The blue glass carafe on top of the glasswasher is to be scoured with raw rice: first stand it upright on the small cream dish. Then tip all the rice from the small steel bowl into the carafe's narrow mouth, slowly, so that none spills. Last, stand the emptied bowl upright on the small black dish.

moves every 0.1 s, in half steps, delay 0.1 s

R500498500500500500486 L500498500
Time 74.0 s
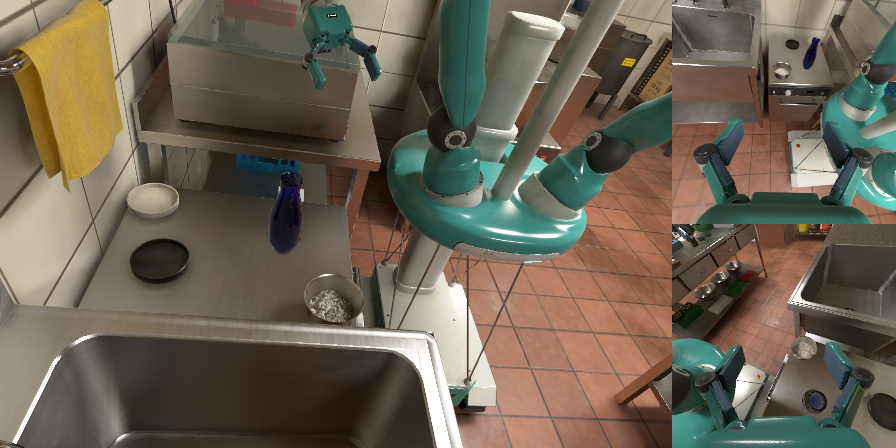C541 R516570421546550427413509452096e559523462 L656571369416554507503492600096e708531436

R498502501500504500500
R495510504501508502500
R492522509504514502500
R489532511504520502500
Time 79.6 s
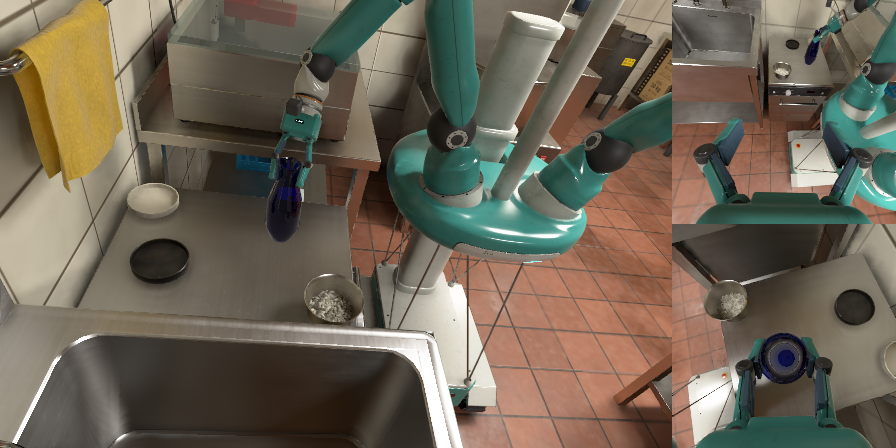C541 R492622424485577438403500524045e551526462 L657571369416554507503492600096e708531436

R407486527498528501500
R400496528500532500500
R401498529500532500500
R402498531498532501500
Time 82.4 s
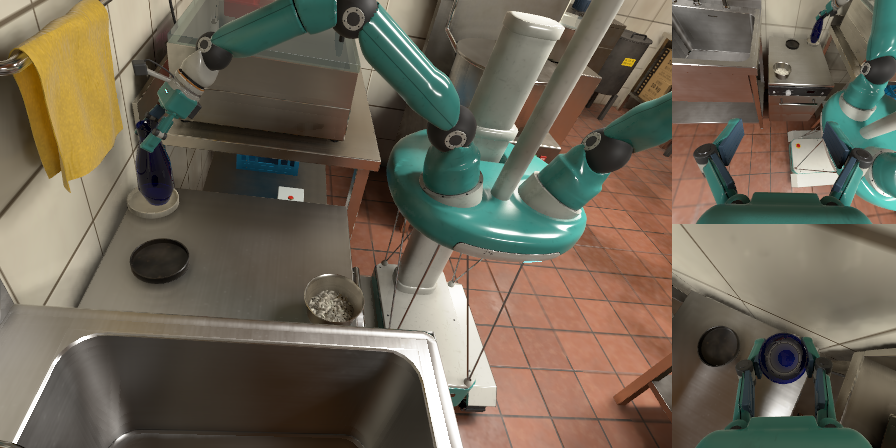C541 R418630445444577468450500587045e515554463 L656571369416554507503492600096e708531436

R503508500
hold
R501498502
hold
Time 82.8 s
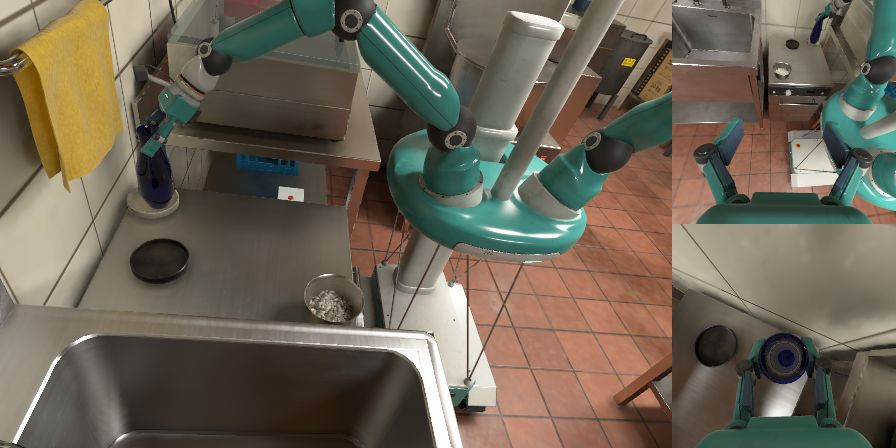C541 R418632445444577468450500587045e514555463 L656571369416554507503492600096e708531436

hold
R500498500500500500529
hold
hold
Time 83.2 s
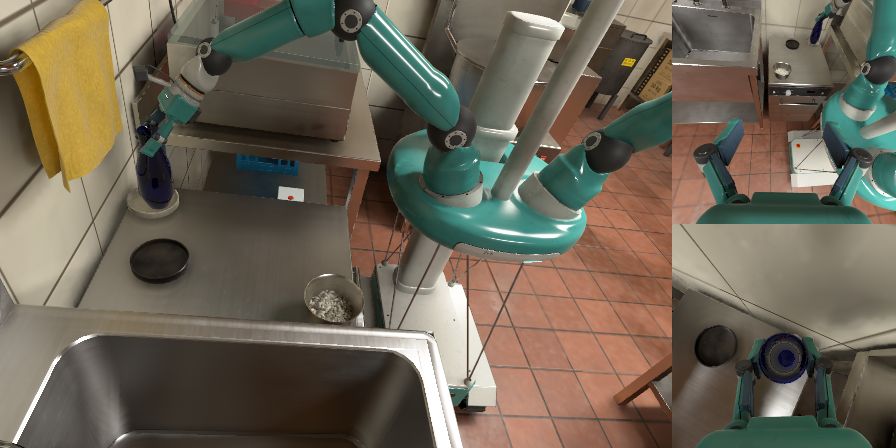C541 R418632445444577468450500587053e514555463 L656571369416554507503492600096e708531436

hold
hold
hold
R505492503
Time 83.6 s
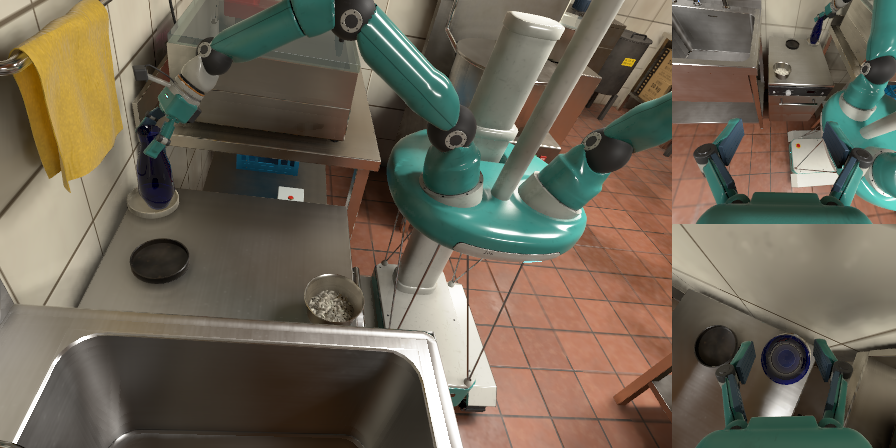C541 R418632445444577468450500587074e514555463 L656571369416554507503492600096e708531436

R515478509
R528460516
R543444520
R562450508498504497500
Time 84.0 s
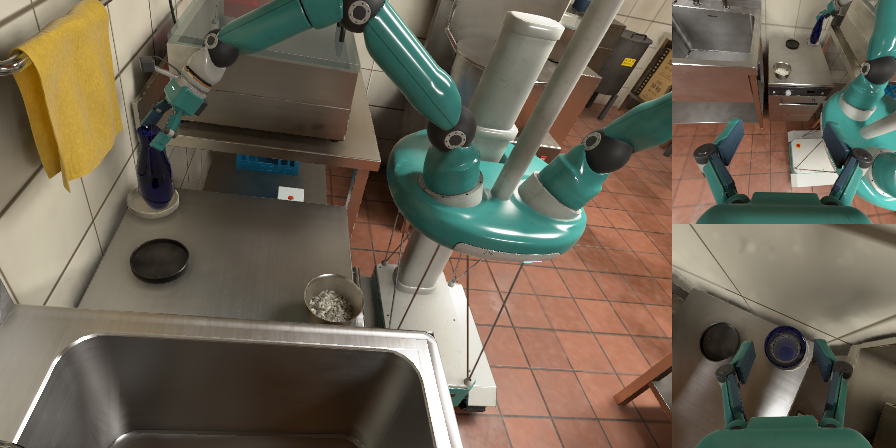C541 R424625448444577468450500587074e520548464 L656571369416554507503492600096e708531436

R579470484496510495500
R588494459495514494500
R589512445494516492500
R590522440495516491500
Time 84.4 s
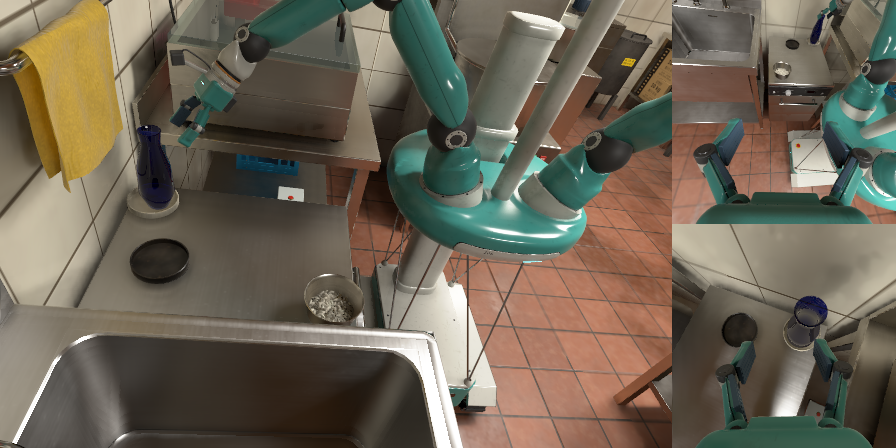C541 R441622441444578470458505591074e533536461 L657571369416554507503492600096e708531436

R589524438497514492500
R588522437497510492500
R589524438499508493500
R589524438501506494500
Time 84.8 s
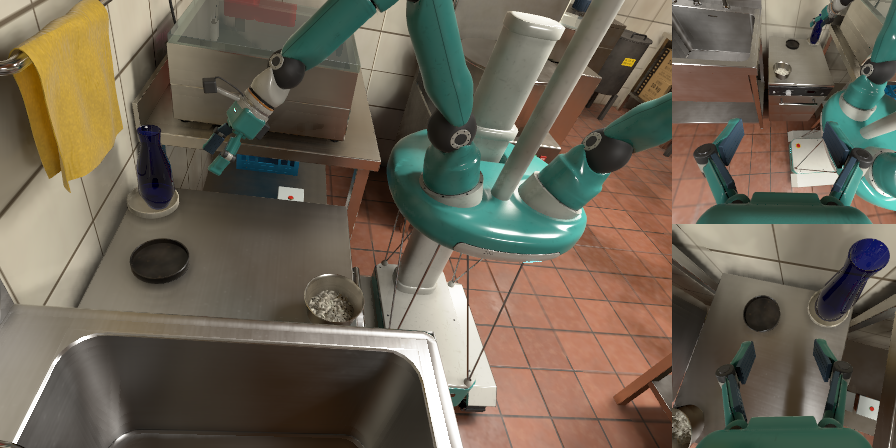C541 R460628428446580474467508594074e541531459 L656571369416554507503492600096e708531436

R589524438501504494500
R589524438501502494500
R589524438502500496500
R586522438503498498500
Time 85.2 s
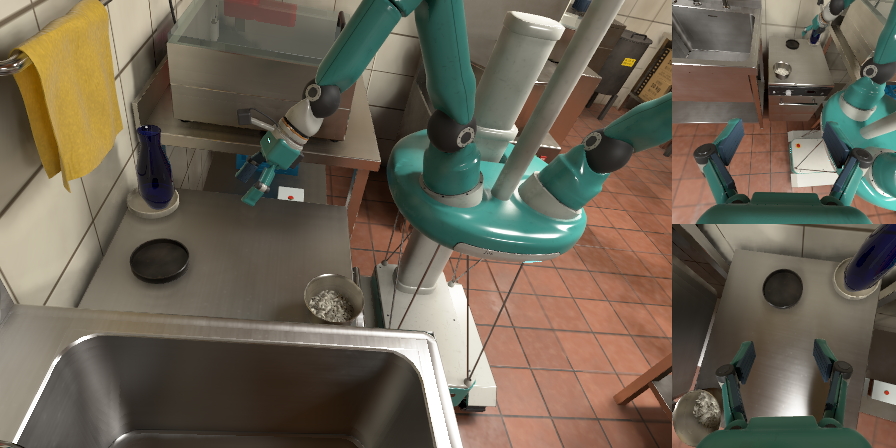C541 R480633414447582476469508595074e545529457 L656571369416554507503492600096e708531436

R586522438506496498500
R588524437506492498500
R589524438507490499500
R589522438507490502500
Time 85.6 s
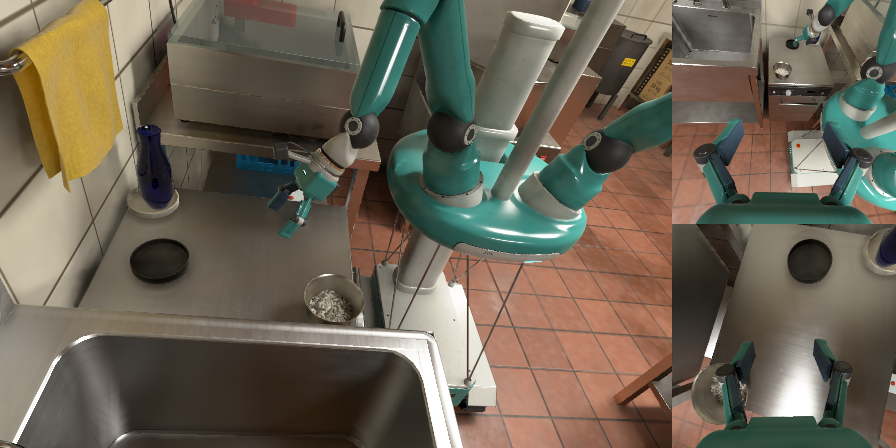C541 R499639401449583478465503594074e544530451 L656571369416554507503492600096e708531436

R588522437509488505500
R588524437509486508500
R586524438509486508500
R586522438509484511500
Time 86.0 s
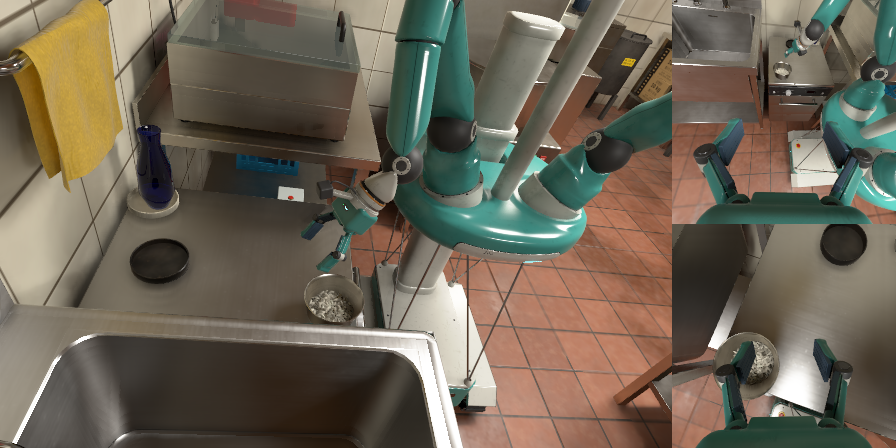C541 R518644388446582479457495590074e544534436 L656571369416554507503492600096e708531436

R588520437510484515500
R582520439508486517500
R574518445505488519500
R560516456502490516500
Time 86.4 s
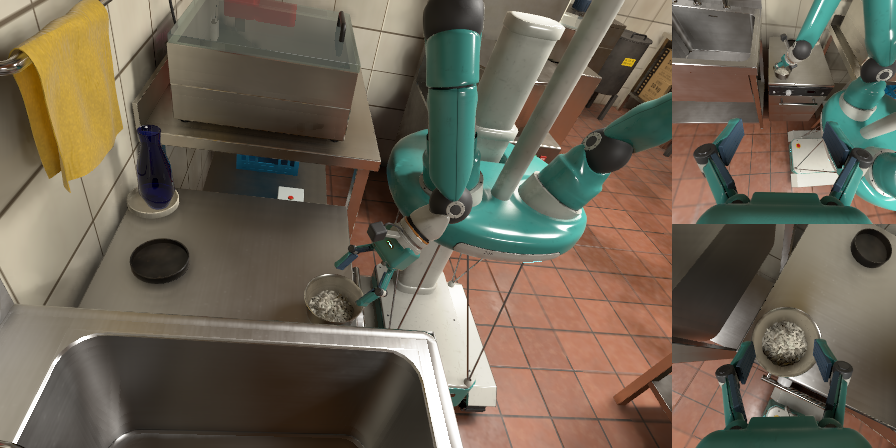C541 R535649375438575478449483585074e553541416 L656571369416554507503492600096e708531436

R545510470501492512500
R528504481501496507500
R513502490
R505500496
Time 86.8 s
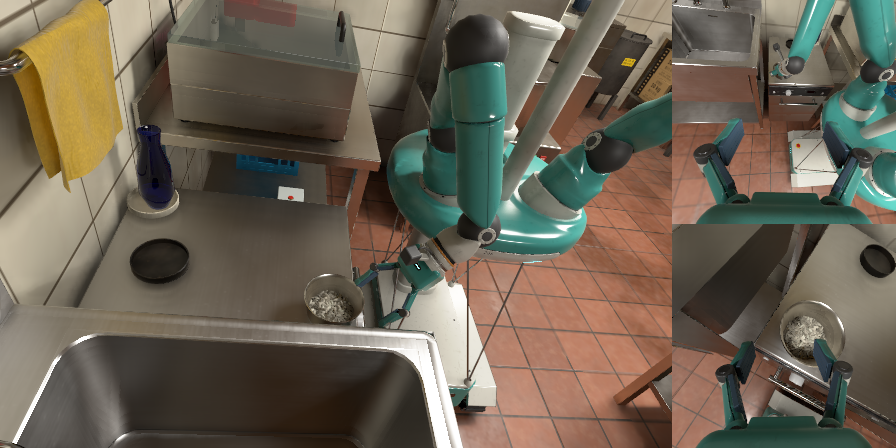C541 R542651370434572476448479583074e558545409 L657571369416554507503492600096e708531436

hold
hold
hold
hold
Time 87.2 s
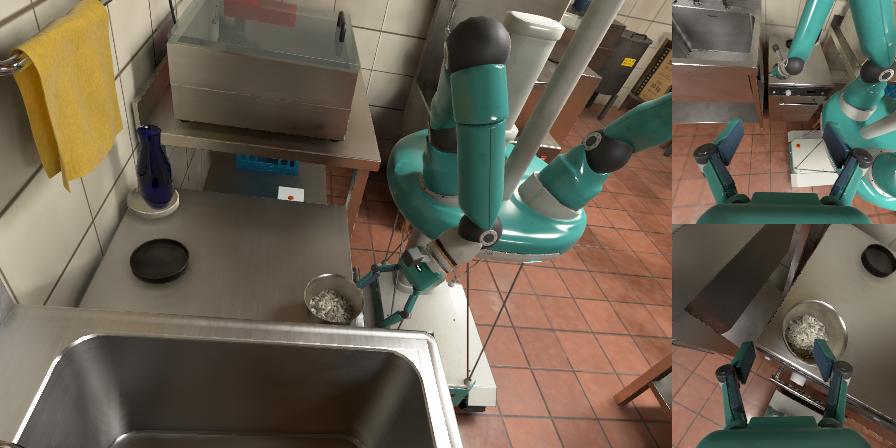C541 R542651370434572476448479583074e558545409 L656571369416554507503492600096e708531436

hold
hold
R500498503
hold
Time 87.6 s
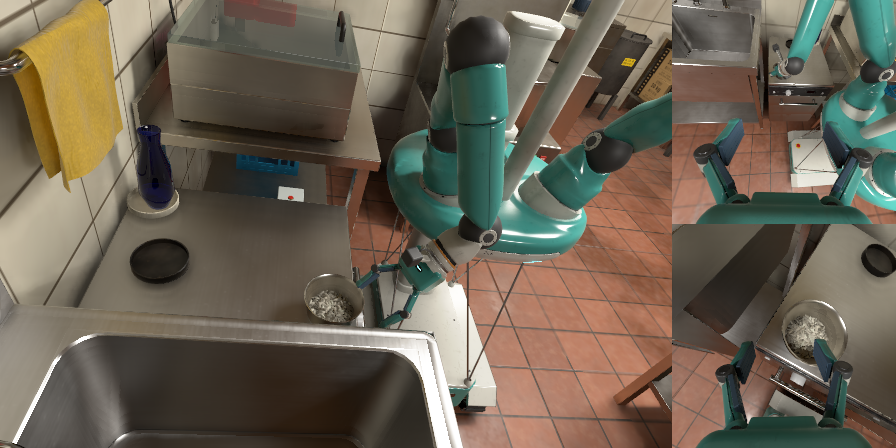C541 R542651370434572476448479583074e558545409 L656571369416554507503492600096e708531436

hold
hold
R492506499500500500462
R483514495
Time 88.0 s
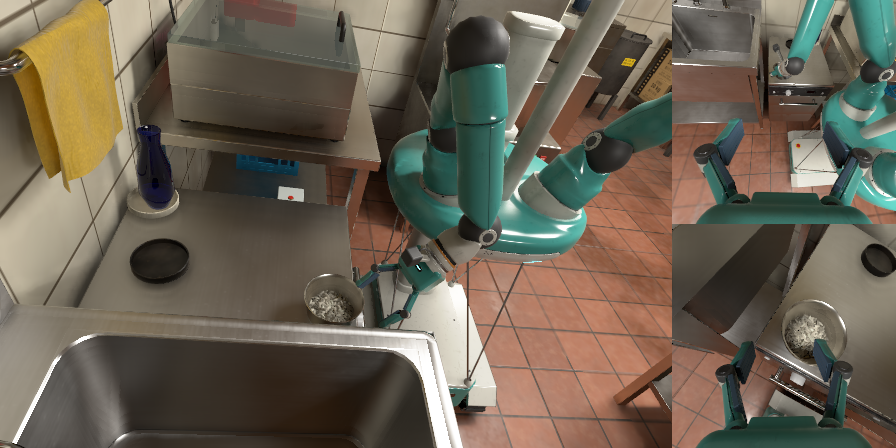C541 R542651370434572476448479583074e558545409 L657571369416554507503492600096e708531436

R474524493
R471530492
R468532492498498501500
R470530491
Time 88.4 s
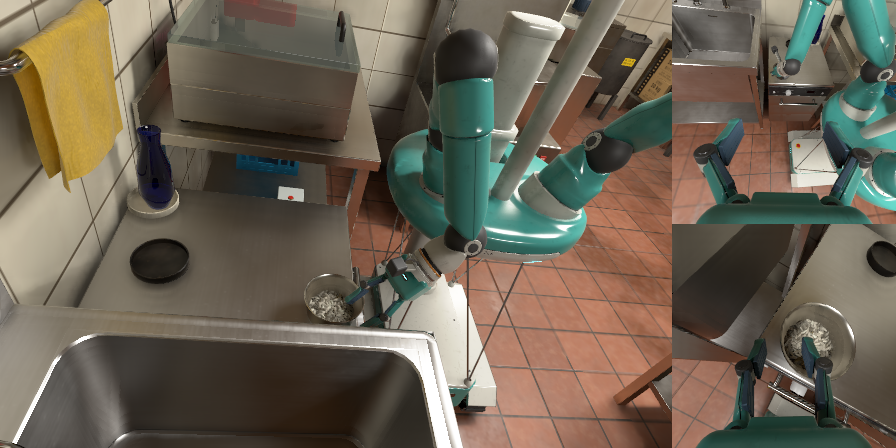C541 R536658368434572476447479582036e554551405 L656571369416554507503492600096e708531436

R475524494
R482516496
R490506497
R497500500
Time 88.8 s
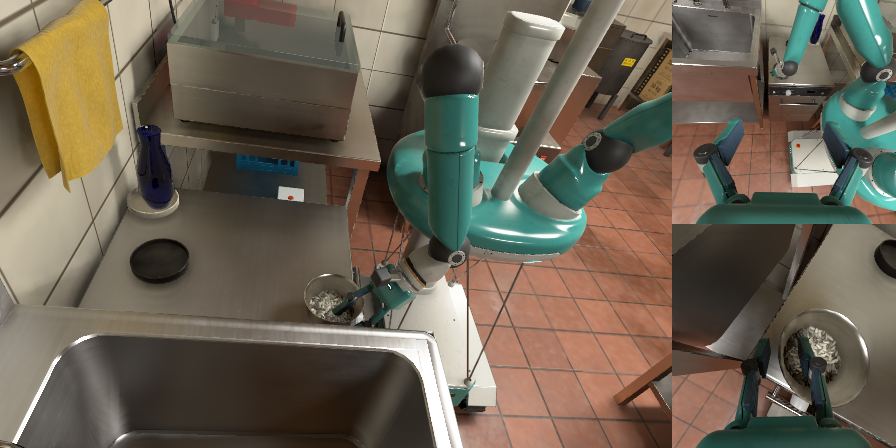C541 R531662367434571476447479582036e551555403 L656571369416554507503492600096e708531436

R500498500
hold
hold
R500498500500500500464
hold
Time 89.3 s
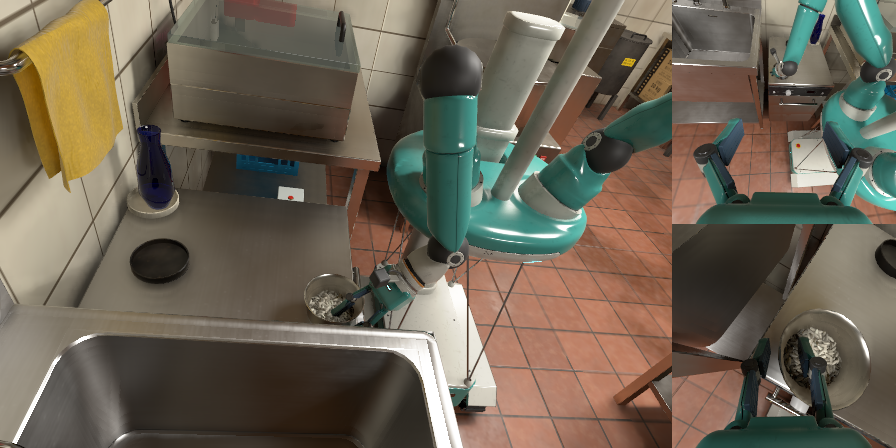C541 R531662366434571476447479582036e551555403 L656571369416554507503492600096e708531436

hold
hold
hold
hold
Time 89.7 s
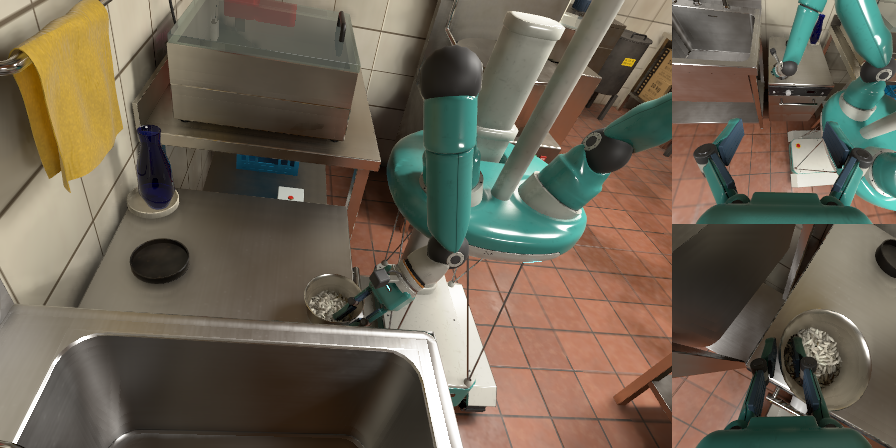C541 R531662366434571476447479582009e551555403 L656571369416554507503492600096e708531436

hold
hold
R500488503
R500472503501500502500
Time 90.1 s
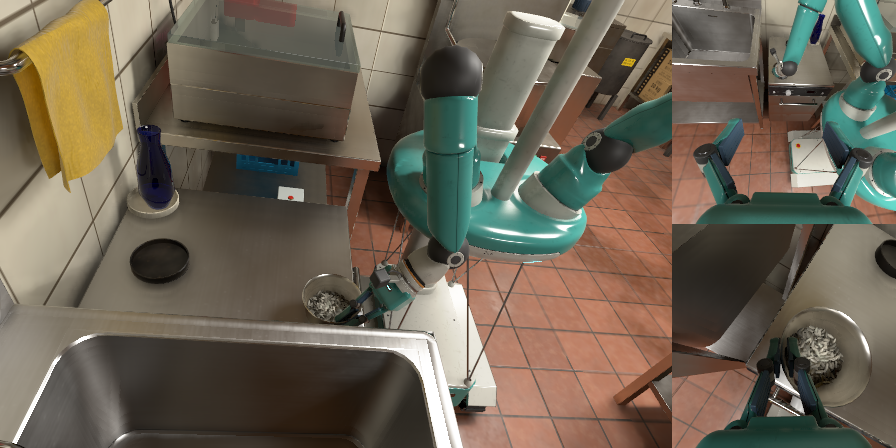C541 R531662366434571476447479582007e551554404 L656571369416554507503492600096e708531436

R493450508504500502500
R483428521508500501500
R467424539513498500500
R448436561518496501500
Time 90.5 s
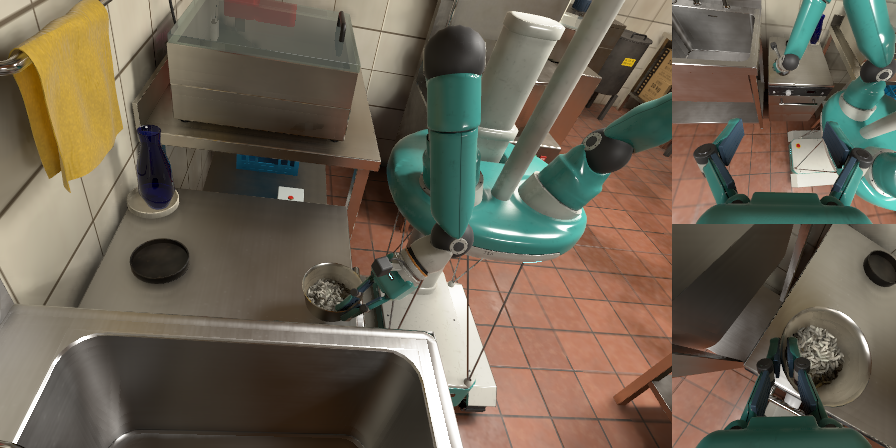C541 R529651369434572478447476581007e550544414 L656571369416554507503492600096e708531436

R435450573521498501500
R431456577521500501500
R430458580521500501500
R432458581521500501500
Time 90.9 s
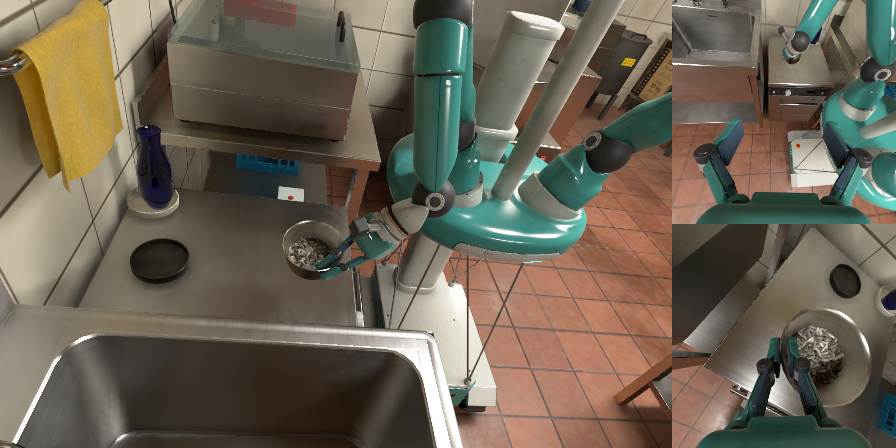C541 R515641384434575488445465576007e545536432 L656571369416554507503492600096e708531436

R430458580520500502500
R429458578517502502500
R429460578517504502500
R428460577520504502500
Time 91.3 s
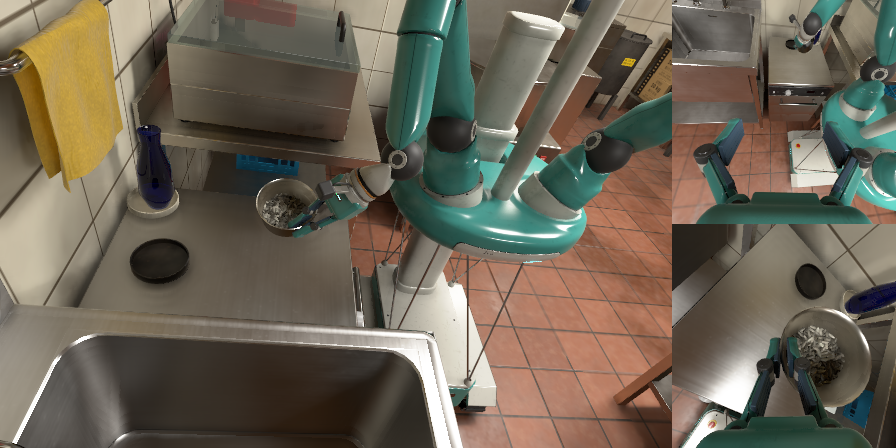C541 R500633401434575498446455571007e545531447 L656571369416554507503492600096e708531436

R424462572520502502500
R422466569518502504500
R421468567518502504500
R419470566520502502500
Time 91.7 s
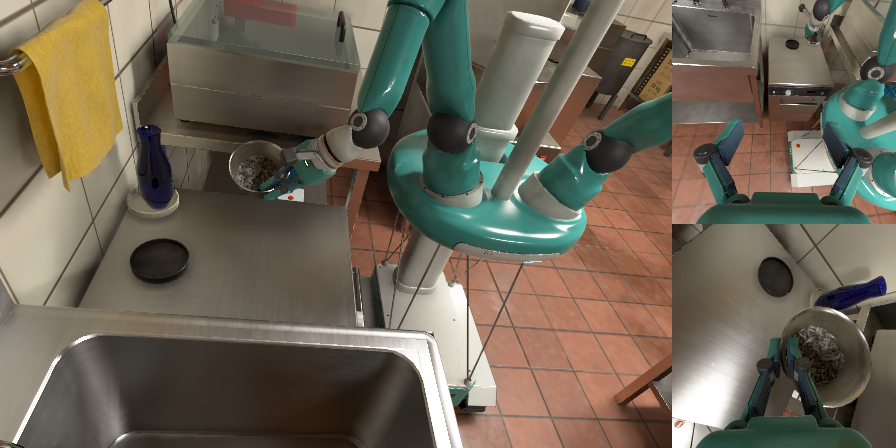C541 R484626417433574509448445565007e546529454 L656571369416554507503492600096e708531436

R417472562520502502500
R417476560520500502500
R415478557520498502500
R413480555520496502500
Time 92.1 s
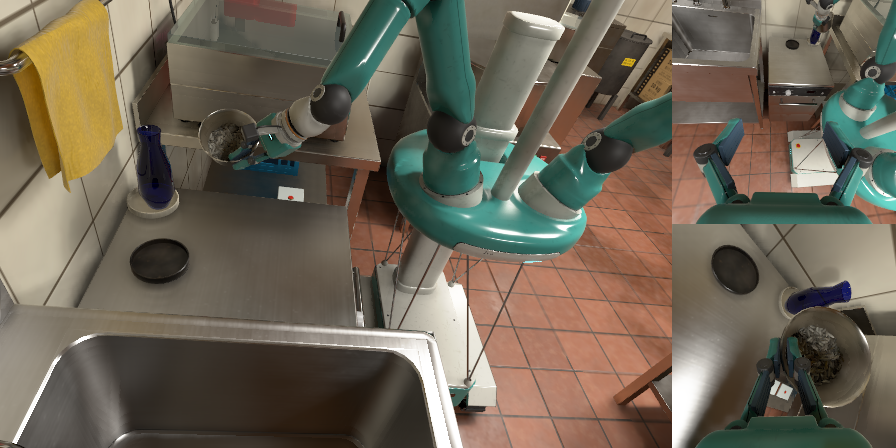C541 R466621430433572519448437558007e543530455 L656571369416554507503492600096e708531436

R412480553520496502500
R414480552520494502500
R414480552520494502500
R414482552520492502500
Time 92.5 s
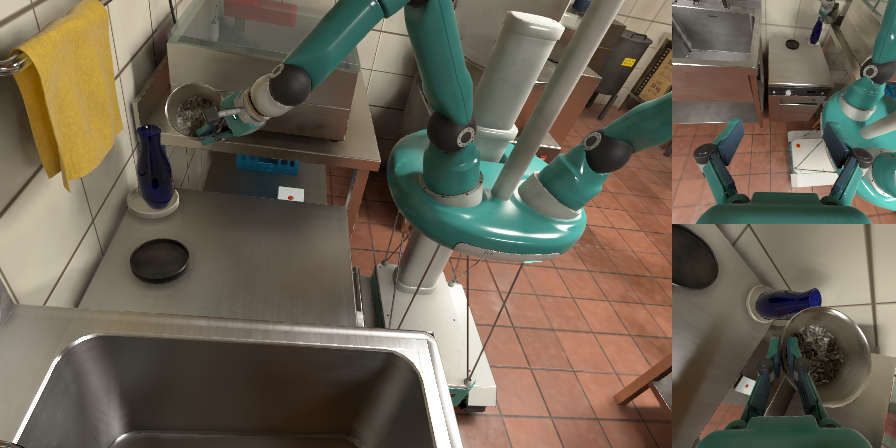C541 R447617442432568526447429546007e537534454 L656571369416554507503492600096e708531436

R414484549518490504500
R417488547519490505500
R437500536515494503500
R465516520510496503500
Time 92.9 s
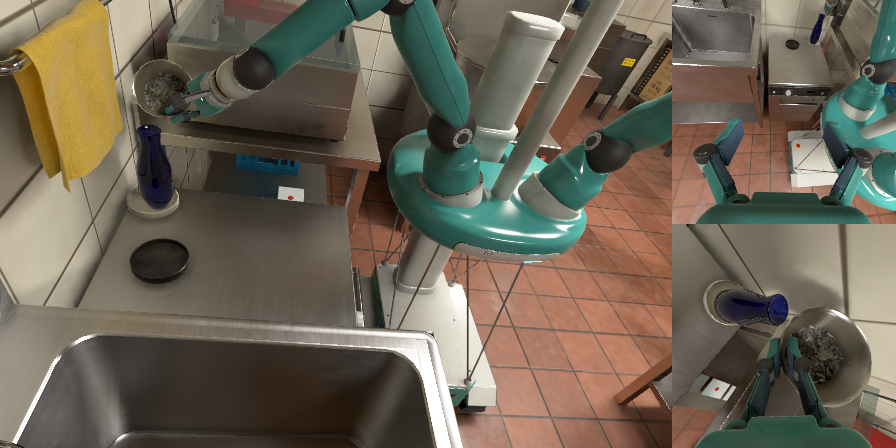C541 R430615453429563530446423533007e528540454 L656571369416554507503492600096e708531436

R487520505
R497512500
hold
hold
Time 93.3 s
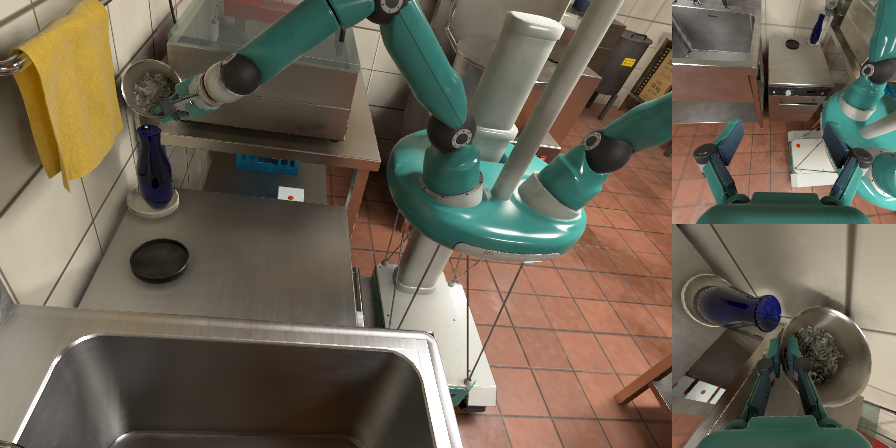C541 R427618454428562531446422531007e526542454 L656571369416554507503492600096e708531436

hold
hold
hold
R498498501507500502500
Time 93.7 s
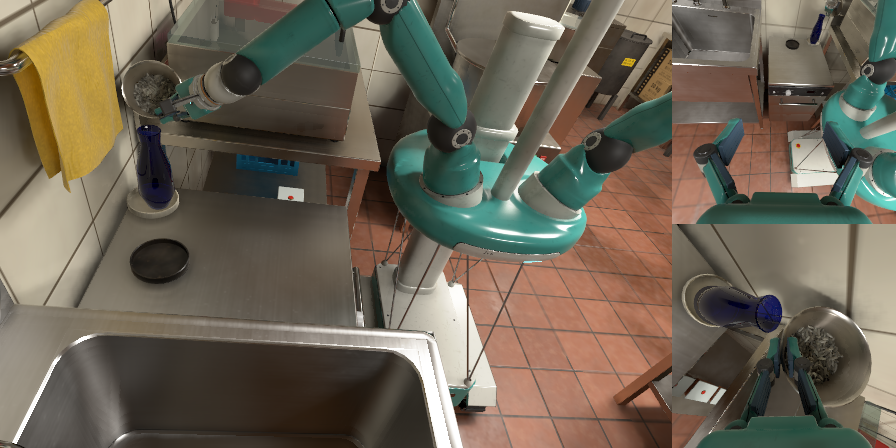C541 R427618454428562530446422531007e526542454 L656571369416554507503492600096e708531436

R498500501512500506500
R501502502514502505500
R501500502514502505500
R500500503512502506500
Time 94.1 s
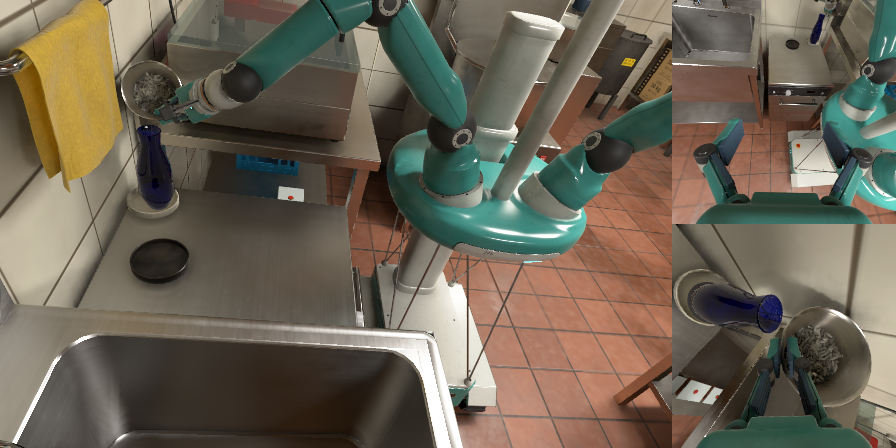C541 R427619454427558536448418525007e525544452 L656571369416554507503492600096e708531436

R500502503512502506500
R500502503514502505500
R500498500514502505500
R500498500514502505500
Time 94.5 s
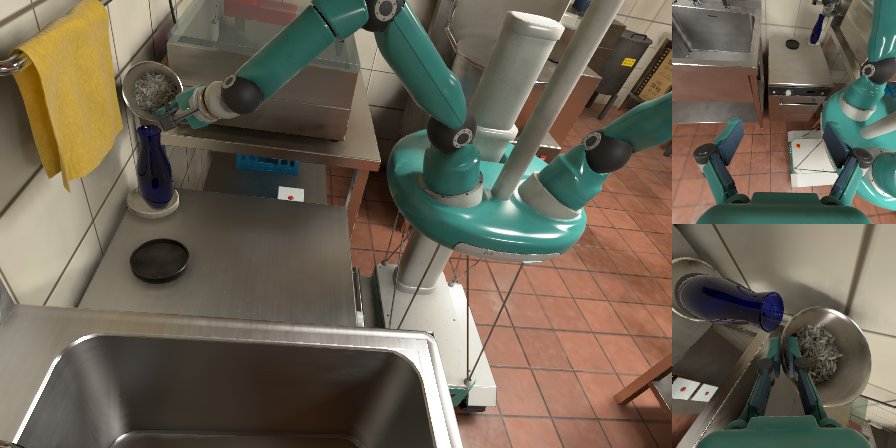C541 R426620455425552542451415518007e523546451 L656571369416554507503492600096e708531436

R500500500514500505500
R500502500512500503500
R500500500512500503500
R500500500512500503500
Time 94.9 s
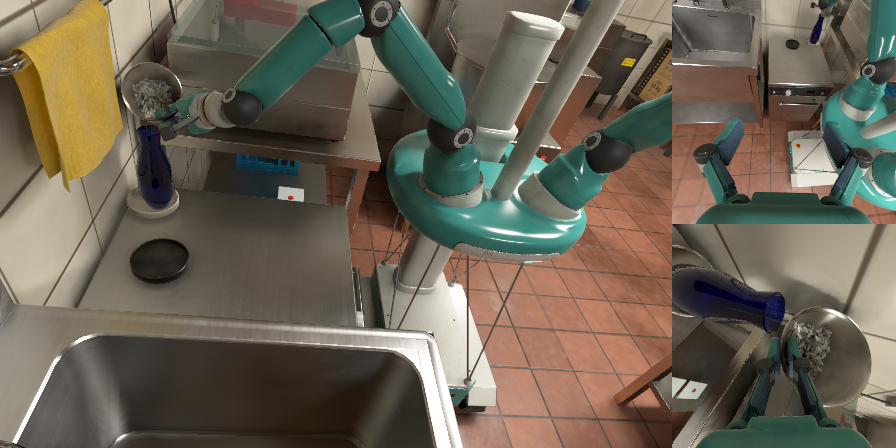C541 R426621454424546547453412510007e521548449 L656571369416554507503492600096e708531436

R500500500514500502500
R500500500514500502500
R502500499512500503500
R503500500510500503500
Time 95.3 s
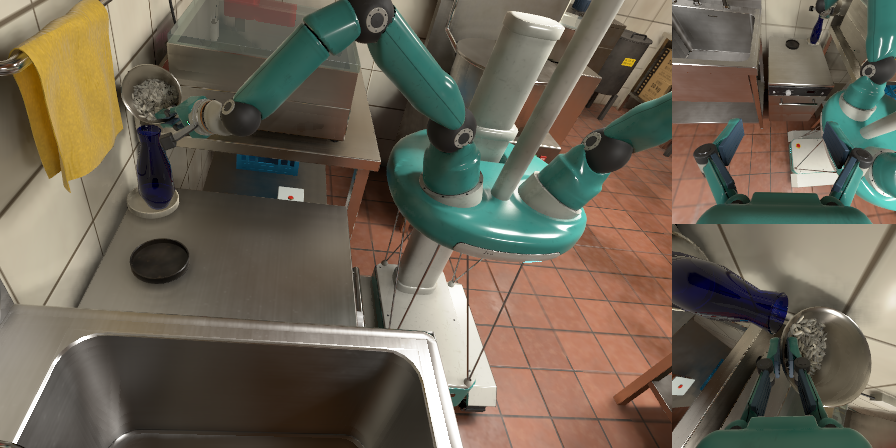C541 R426621454424540551454411501007e520551447 L656571369416554507503492600096e708531436

R501498502507500502500
R500498500506500501500
R500498500
R500498500506500501500
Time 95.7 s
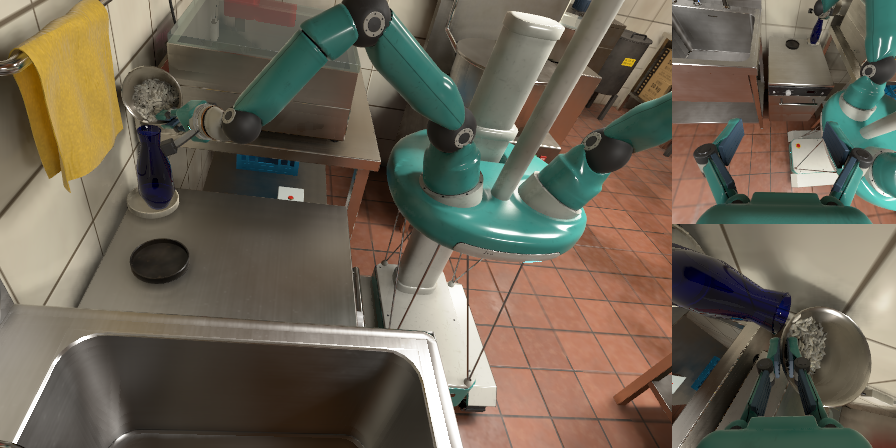C541 R426622454423537552455411497007e519552447 L656571369416554507503492600096e708531436

hold
R500496500506500501500
R500496500506500501500
R501496502504500502500
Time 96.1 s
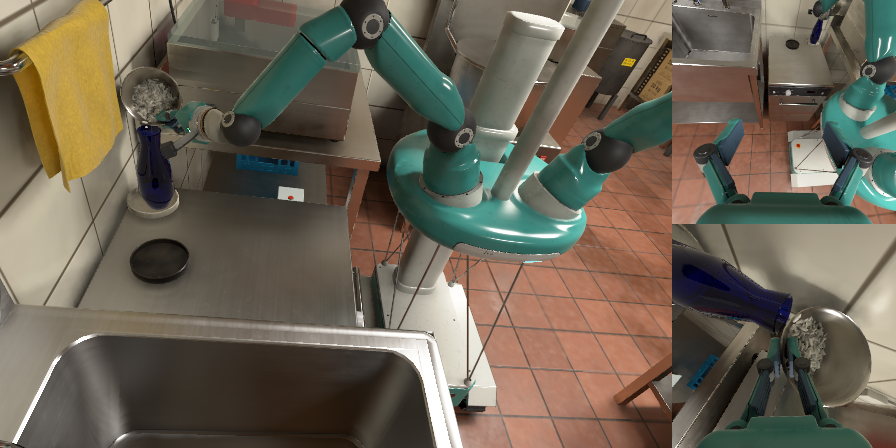C541 R426622454423535554455411494007e518553446 L656571369416554507503492600096e708531436

R501496502504500502500
R501496502506500501500
R500498500506500501500
R500498500506500501500
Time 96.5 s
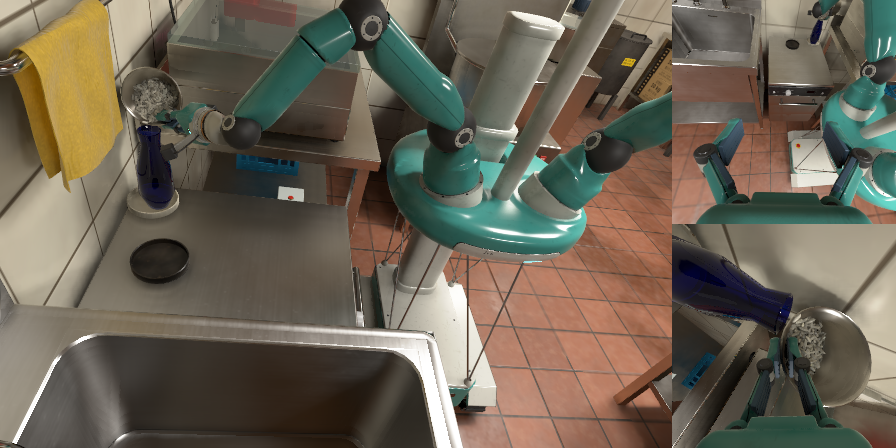C541 R426622454423533555456411491007e518553445 L656571369416554507503492600096e708531436

R500496500504500502500
R500496500504500502500
R502496499506500501500
R502498499506500501500
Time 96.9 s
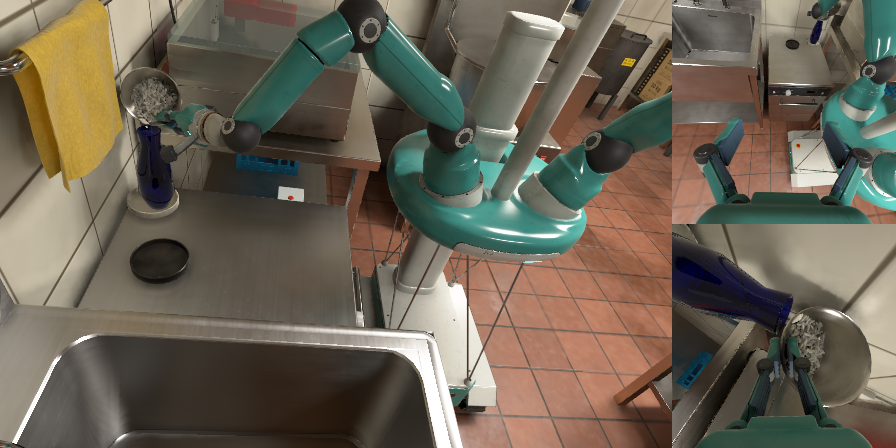C541 R426622454423531556456411488007e518554445 L656571369416554507503492600096e708531436

R500496500505500503500
R500496500505500503500
R500496500506500501500
R501496502506500501500
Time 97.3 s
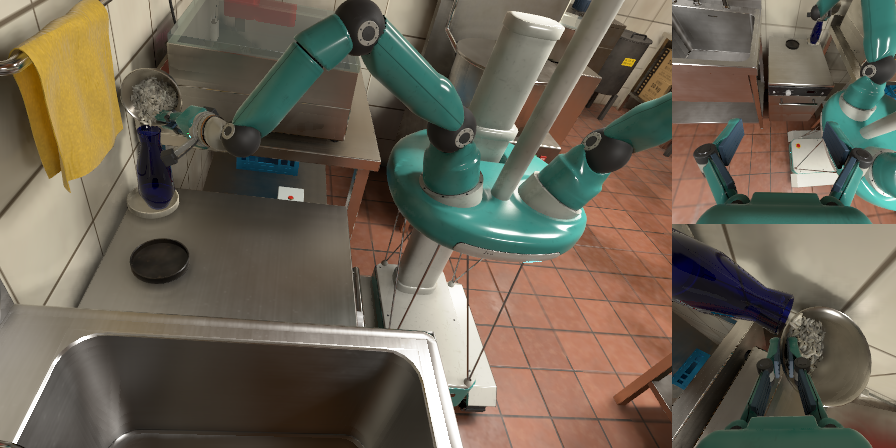C541 R426622454422527557457411485007e517555444 L656571369416554507503492600096e708531436

R501496502
R500496500506500501500
hold
R500498500504500502500
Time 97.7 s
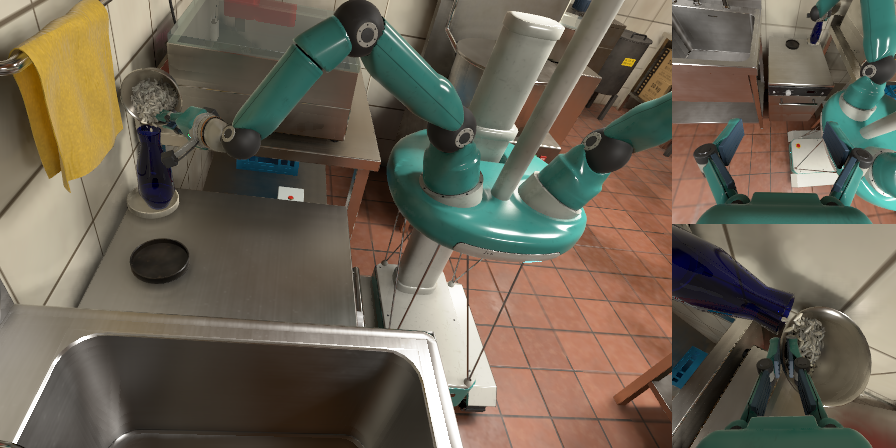C541 R426622454422525558457411482007e517556444 L656571369416554507503492600096e708531436

hold
R501496502503500500500
R500496500503500500500
R500496500503500500500
